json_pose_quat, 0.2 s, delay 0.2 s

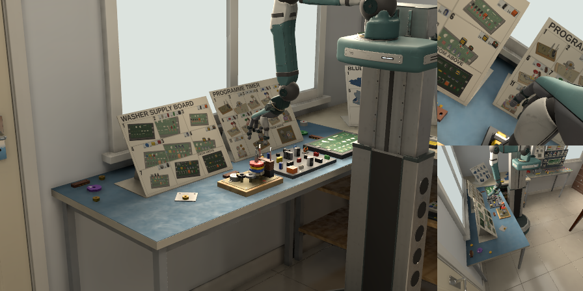R 131 -445 897, 17 -2 -99, -11 -99 0, 52, tips 15 1 124, 15 93 126, 7 44 74. Base. Camera 1876 1139 1625, -66 -68 -31, -72 70 -1
{"arm": {"position": [0.131, -0.445, 0.897], "rotation": [0.006, 0.995, -0.056, 0.085], "gripper": 0.052, "thumb": [0.015, 0.001, 0.124], "index": [0.015, 0.093, 0.126], "middle": [0.007, 0.044, 0.074]}, "base": [0.000, 0.000, 0.000]}

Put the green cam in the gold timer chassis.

{"arm": {"position": [0.134, -0.445, 0.896], "rotation": [0.007, 0.995, -0.057, 0.082], "gripper": 0.053, "index": [0.015, 0.094, 0.125]}, "base": [-0.016, 0.000, 0.000]}
